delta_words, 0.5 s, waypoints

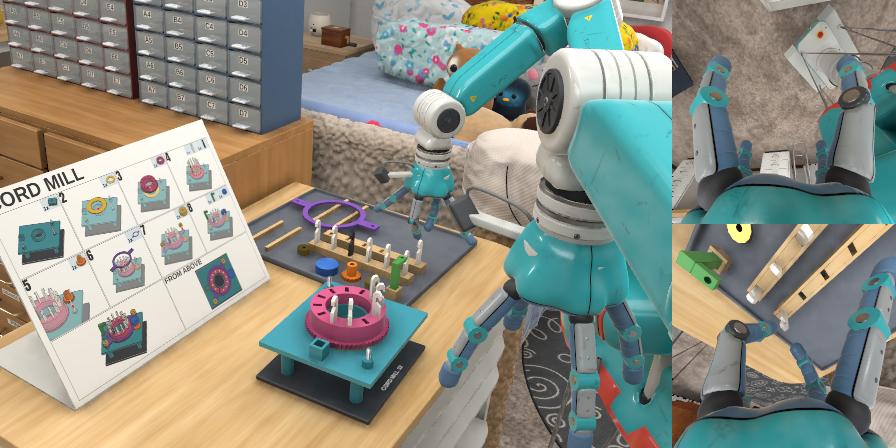R 186 558 1128, -1 100 1, 55 0 84, 26, tips 0 -20 123, 95 0 110, 0 20 123, -92 0 112. L 178 335 439, 0 100 0, -9 0 100, 126, tips 0 73 123, 73 0 123, 0 -73 123, -73 0 123. Base. Camera 1380, 2 44 90, 100 -5 0

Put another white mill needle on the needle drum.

R left 1 down 16 cw 1 tipright 1 close 8t500504500i502500498m500495500r497500497 L right 0 B500500500
